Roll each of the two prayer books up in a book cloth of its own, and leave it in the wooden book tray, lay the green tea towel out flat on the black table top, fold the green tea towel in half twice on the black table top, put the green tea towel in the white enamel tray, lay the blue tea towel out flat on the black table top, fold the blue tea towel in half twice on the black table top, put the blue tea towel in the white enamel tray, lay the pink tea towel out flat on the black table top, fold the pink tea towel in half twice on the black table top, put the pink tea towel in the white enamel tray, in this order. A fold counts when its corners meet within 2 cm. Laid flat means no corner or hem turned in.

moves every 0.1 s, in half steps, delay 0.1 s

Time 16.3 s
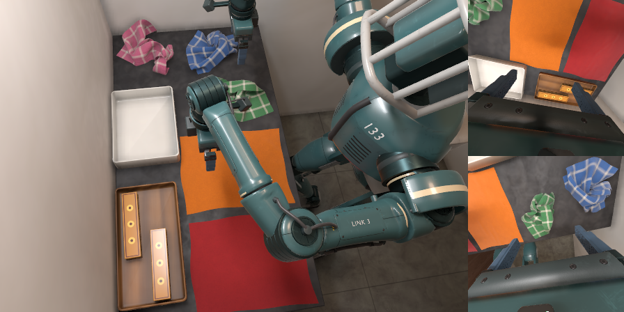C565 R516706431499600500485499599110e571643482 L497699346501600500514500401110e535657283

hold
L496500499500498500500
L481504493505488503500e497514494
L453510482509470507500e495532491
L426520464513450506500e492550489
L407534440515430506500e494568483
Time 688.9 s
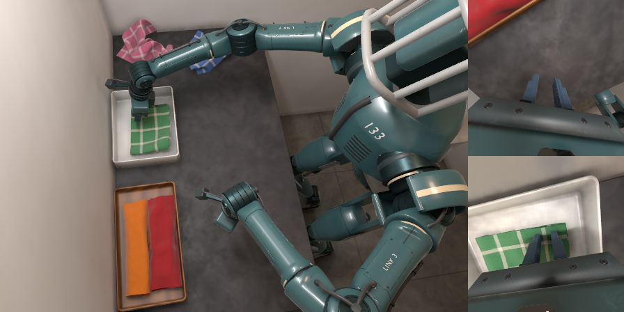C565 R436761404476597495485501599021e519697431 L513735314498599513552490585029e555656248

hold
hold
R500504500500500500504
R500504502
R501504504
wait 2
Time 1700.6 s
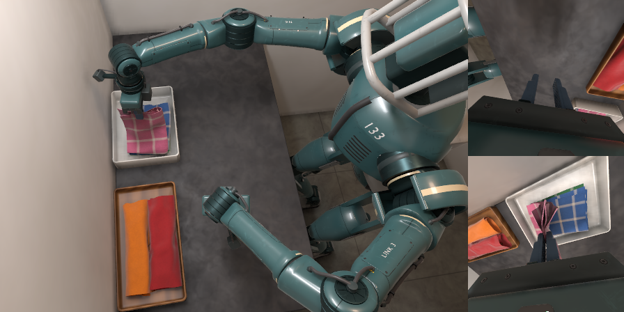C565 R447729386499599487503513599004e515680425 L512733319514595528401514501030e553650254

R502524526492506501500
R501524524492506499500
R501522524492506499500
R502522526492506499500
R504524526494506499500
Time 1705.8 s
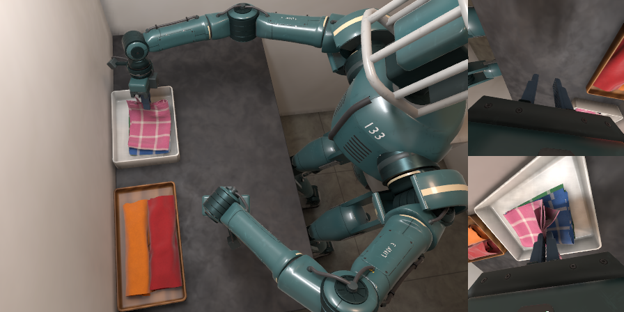C565 R448742401502597475507525597004e518688437 L512733319514595528401514501030e552649254

R499472480506498503500
R499472478506496503500
R497472476508496503500
R496470474508496503500
R496470474508498503500
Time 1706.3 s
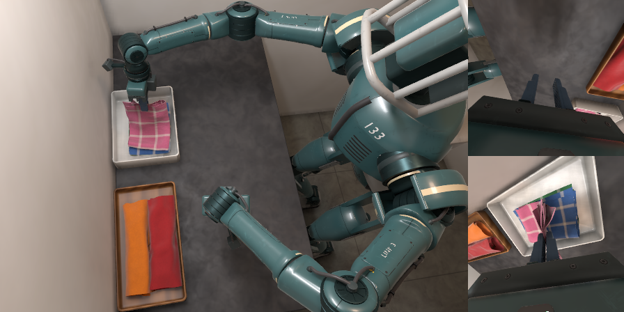C565 R447733394499598483503517598004e517684433 L512733319514595528401514501030e552649254

R496470474508498503500
R496470470510496503500
R496468468510496503500
R495466466510496503500
R495466466512494502500
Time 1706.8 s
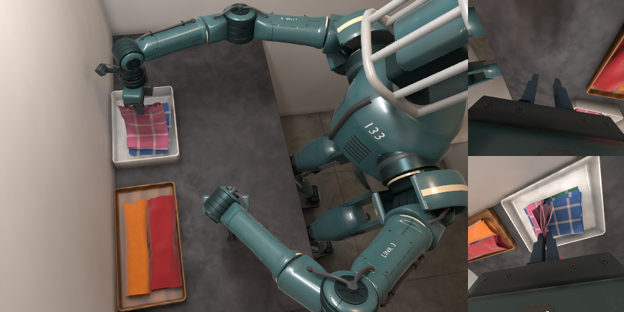C565 R446725386497600492500508600004e515678424 L512733319514595528401514501030e552649254

R497470464512494500500
R497472466510496501500
R496476470508498503500
R496480474506496503500
R498484474506496501500
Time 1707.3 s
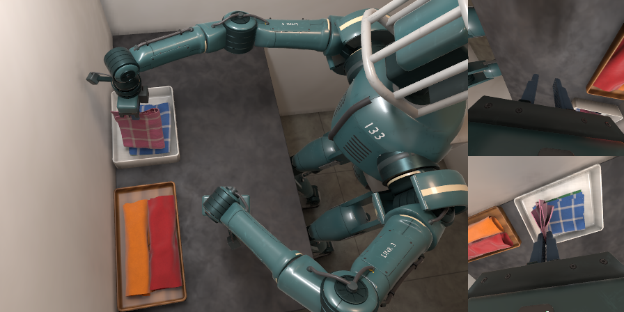C565 R446718377496600500495500600004e514673412 L512733319514595528401514501030e552649254

R498482474506498501500
R496484474506498501500
R497486478
R500490484504498499500
R500492488
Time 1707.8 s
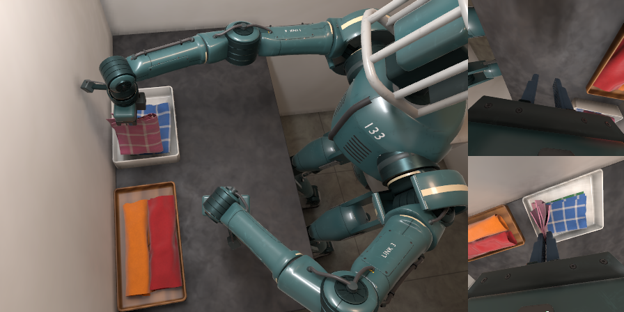C565 R445715371496600504494496600004e516669400 L512733319514595528401514501030e552649254

hold
R500498498500500502500
hold
hold
hold
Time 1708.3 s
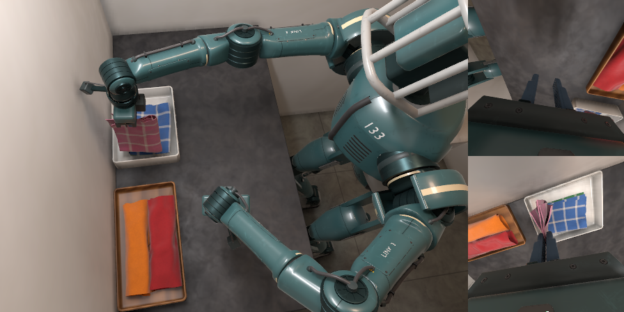C565 R445714371495600504494495600004e516669399 L512733319514595528401514501030e552649254

hold
hold
hold
hold
hold
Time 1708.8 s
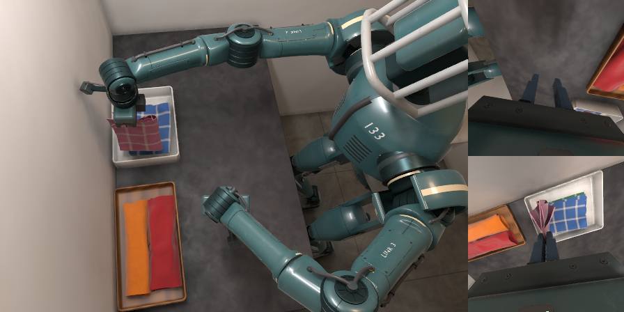C565 R445714371495600504494495600004e516669399 L512733319514595528401514501030e552649254

hold
hold
hold
hold
hold
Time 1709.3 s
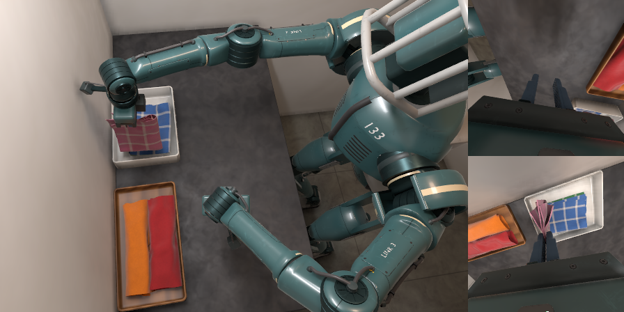C565 R445714371495600504494495600004e516669399 L512733319514595528401514501030e552649254

hold
hold
hold
hold
hold
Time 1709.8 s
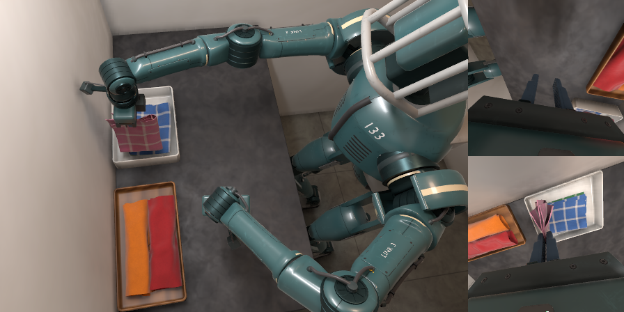C565 R445714371495600504494495600004e516669399 L512733319514595528401514501030e552649254

R498504502
R498508502500500498500
R499514504498502498500
R501514504
R499516508496502501500
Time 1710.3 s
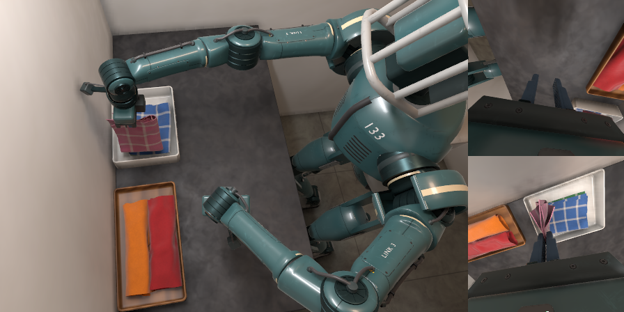C565 R445717372496600503495497600004e515671400 L512733319514595528401514501030e552649254

R499516508496502499500
R497516510496502499500
R498516514494502499500
R497518521492502501500
R495518523492504501500
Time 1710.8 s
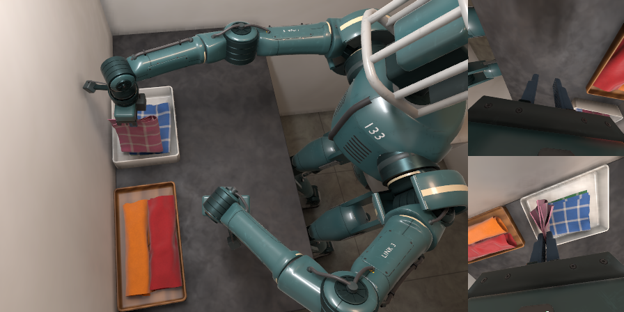C565 R444721375496600498497502600004e514674407 L512733319514595528401514501030e552649254

R495518525492504499500
R497518525492502499500e499508538
R497520525490502501500
R495522525490504501500
R495524525492506499500
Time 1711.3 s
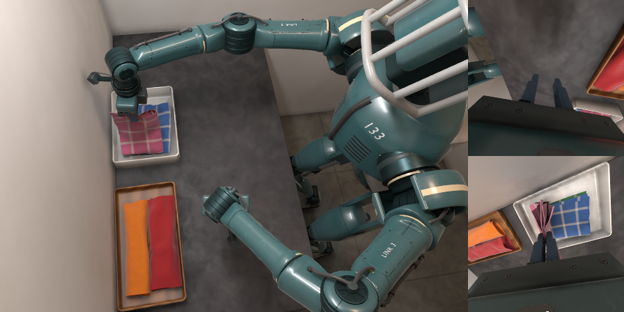C565 R443727382496599490500510599004e514678417 L512733319514595528401514501030e552649254

R495524525492506499500
R495524525492504499500
R497524525492504499500
R497522525494504499500
R497522523494504499500
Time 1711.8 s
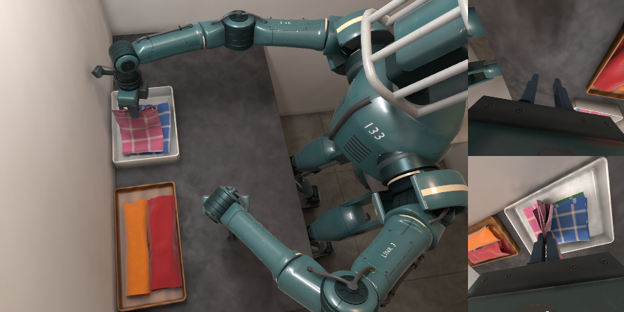C565 R442733389496598483504517598004e515682423 L512733319514595528401514501030e553649254

R497524525494504499500
R499524524492504499500
R499522522492504499500
R499518520494504499500
R500516516496502499500
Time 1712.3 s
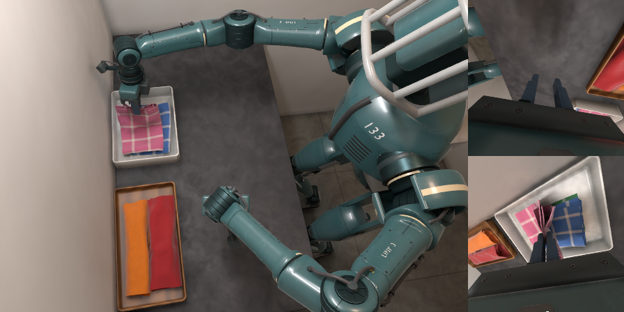C565 R441739395497597476508524597004e516685427 L512733319514595528401514501030e553649254

R502514512498502498500
hold
R498500502
hold
hold
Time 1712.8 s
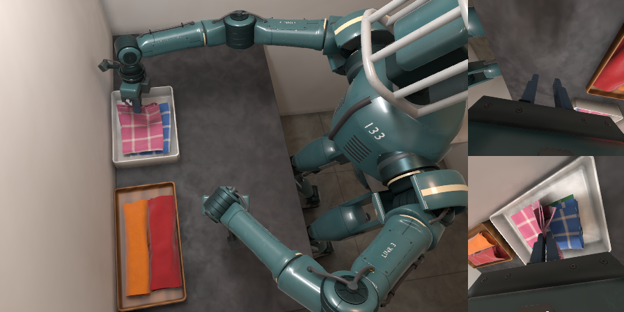C565 R441741397497597476509525596004e516686428 L512733319514595528401514501030e552649254

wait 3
R503506506498500498500
R506512511495502497500
R506516515494504497500
R508518517494504497500
R509520519495504495500
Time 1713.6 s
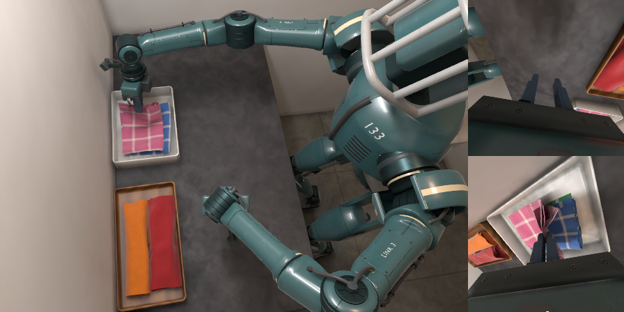C565 R443744400499596472512528595004e517688431 L512733319514595528401514501030e552649254

R508520517495504495500
R506516513495504497500
R504512512495502497500
R503506508
R502502502500500500500
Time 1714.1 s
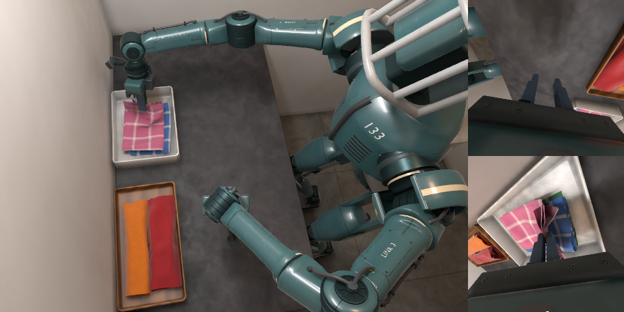C565 R444748403502595468515531594004e517690431 L512733319514595528401514501030e552649254

hold
hold
hold
R500504502
R503508504498500498500
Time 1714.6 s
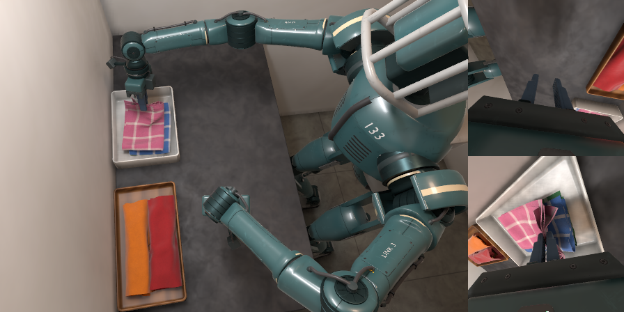C565 R444748403501595469515531594004e517691432 L512733319514595528401514501030e552649254

R505512505496502499500
R507512507496502499500
R507514509495502497500
R507514509495500497500
R507514509496500499500
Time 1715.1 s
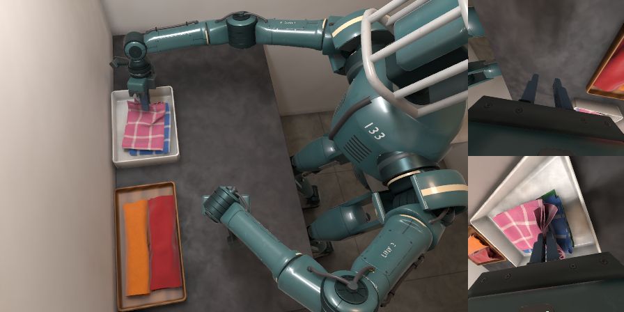C565 R446752405503594465516534593004e518693433 L512733319514595528401514501030e552649254

R505514509496502499500
R505512507
R503508504498500498500
hold
R500500500
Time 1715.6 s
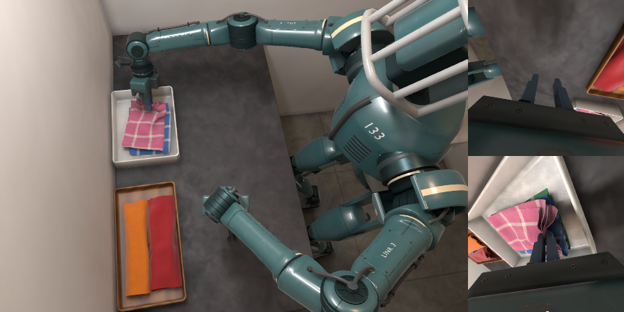C565 R447754407504593463517536592004e519694434 L512733319514595528401514501030e552649254

hold
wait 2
R500502500498500500500
R500504500494500501500
R500504500492500501500
R500504502490498499500
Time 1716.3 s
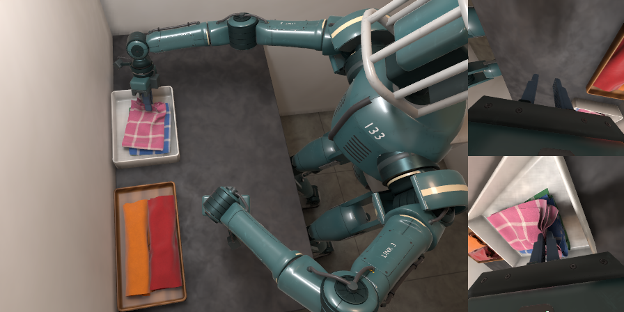C565 R447754407504592460517539591004e519695435 L512733319514595528401514501030e552649254

R502506502490498499500
R502506500488498502500
R500508502490498501500
R500506502490498501500
R500504498492498501500
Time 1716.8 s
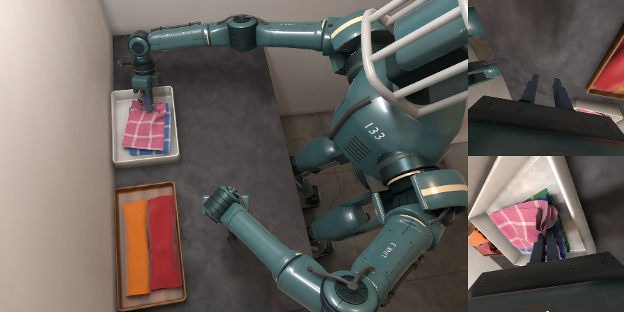C565 R447756407504587451515548586004e519696433 L512733319514595528401514501030e552649254

hold
R500502500498500500500
hold
R500500500
hold
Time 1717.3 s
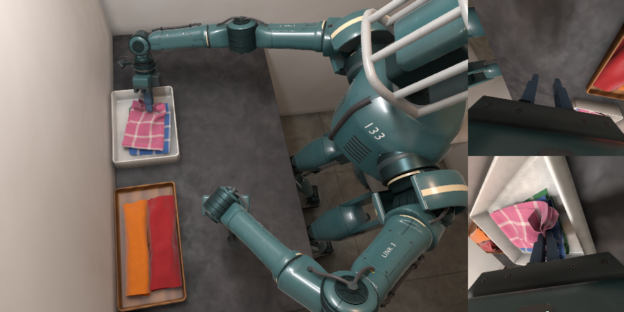C565 R447756407504586449514550585004e519696432 L512733319514595528401514501030e552649254

hold
R500500500500494502500
R500498500501490506500
R500498500503486508500
R502498502505484509500
R502496500506480511500
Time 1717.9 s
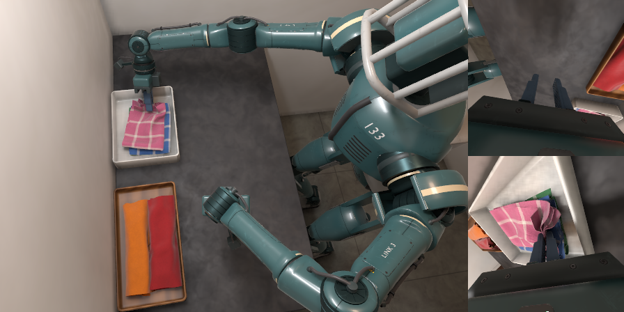C565 R447756407504587451505549587004e519696433 L512733319514595528401514501030e552649254

R500498502504480512500
R500496500503480510500
R500496500503482510500
R500496500503486508500
R500498500503490506500
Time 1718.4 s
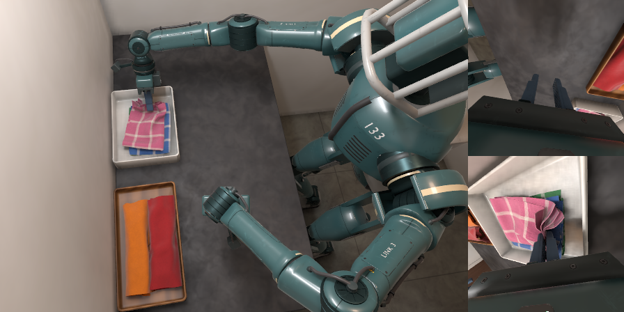C565 R447755408504589455485545588004e520696436 L512733319514595528401514501030e552649254

hold
hold
R500500502500498500500
hold
hold
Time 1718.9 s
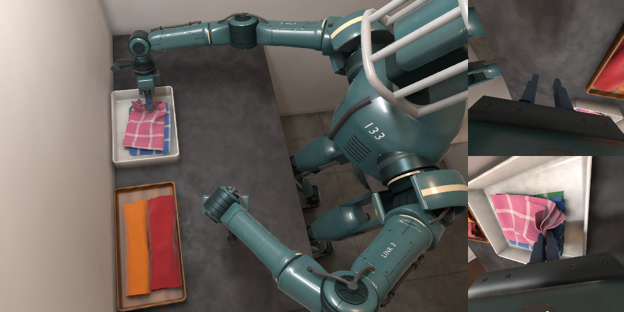C565 R447755408504590456481544588004e520696435 L512733319514595528401514501030e552649254

hold
R500500498500500500510
R502500498500502500507
R502500500502502500500e501494510
R500502500502502500500
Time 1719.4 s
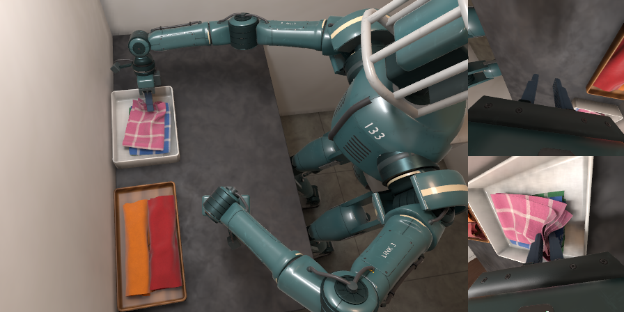C565 R447755407503590457482543588011e520696437 L512733319514595528401514501030e552649254

R500500500502502500504
R502500500502502500500
R502498502504502501500
R503496504506500501500
R501490506506500501500
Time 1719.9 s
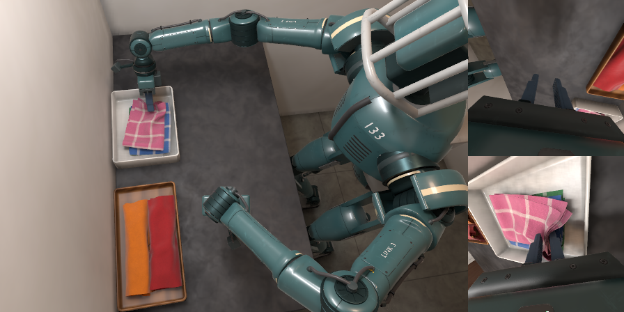C565 R448754408502591460483540590015e520695439 L512733319514595528401514501030e552649254

R499484508506502501500
R499482508508502503500
R501480508510502503500
R501478508508502503500
R501478508508502501500
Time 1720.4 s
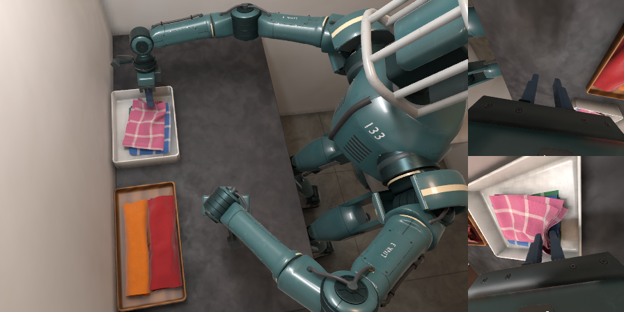C565 R448749410499595467484532593015e521693443 L512733319514595528401514501030e552649254

R503480506506500501500
R505480503506500501503
R506478503506502503500
R506476503505502503500
R508476503504500501500
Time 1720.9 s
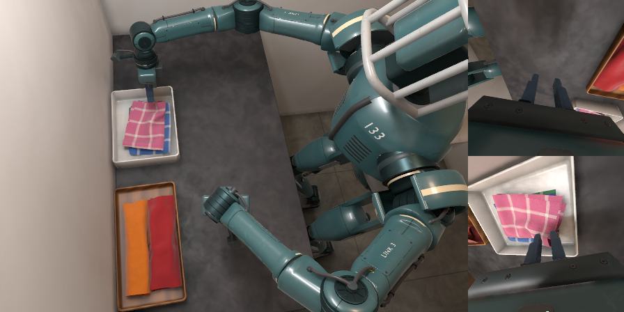C565 R449743411497596472484527595018e523690447 L512733319514595528401514501030e552649254

R508474503506500501500
R511474505506502503500
R511474505505502503500
R511474505504500501500
R510474501504500501500
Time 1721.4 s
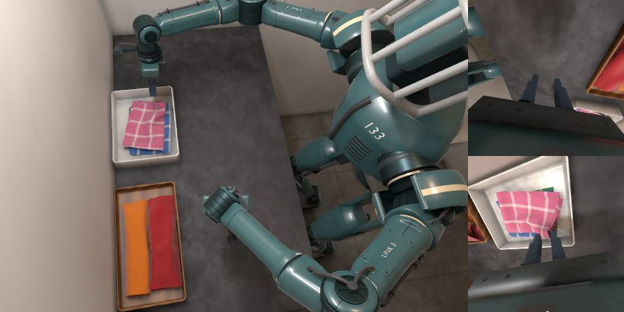C565 R452736412495597477484522596018e524687452 L512733319514595528401514501030e552649254

R510478503
R510480503502502502500
R508480503502500502500
R508482501502500502500
R506486501502500502500
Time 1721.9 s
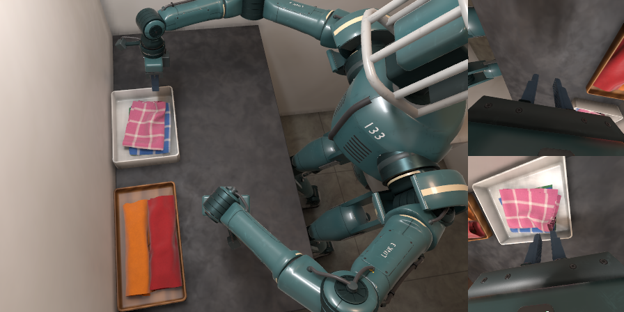C565 R455730413493598480484518597018e526685455 L512733319514595528401514501030e552649254

R504490501502500502500
hold
hold
R500500500
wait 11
R493506509504504501506
